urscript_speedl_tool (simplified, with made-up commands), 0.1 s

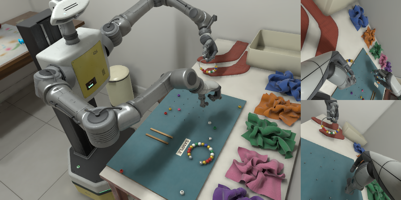R 185 710 778, 16 99 -1, 85 -13 51, 10, tips 17 32 122, 18 70 123, 7 47 80, -11 43 71. L 212 647 1042, -44 17 -88, -59 -80 14, 1, tips 17 -39 134, 17 -63 135, 7 -49 68, -11 -47 60. Camera 786, -7 65 76, 99 11 0

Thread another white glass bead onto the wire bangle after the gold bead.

right: speedl(in_tool([-0.123, -0.100, 0.045, 0.29, 0.25, 0.05]), a=5)
right: rq_move(231)
right: set_thumb([0.000, 0.000, 0.000])
right: set_index([0.000, 0.000, 0.000])
right: set_middle([0.000, 0.000, 0.000])
right: set_ring([0.000, 0.000, 0.000])
left: speedl(in_tool([0.000, 0.000, 0.000, 0.00, 0.00, 0.00]), a=5)
left: rq_move(255)
left: set_thumb([0.000, 0.000, 0.000])
left: set_index([0.000, 0.000, 0.000])
left: set_middle([0.000, 0.000, 0.000])
left: set_ring([0.000, 0.000, 0.000])
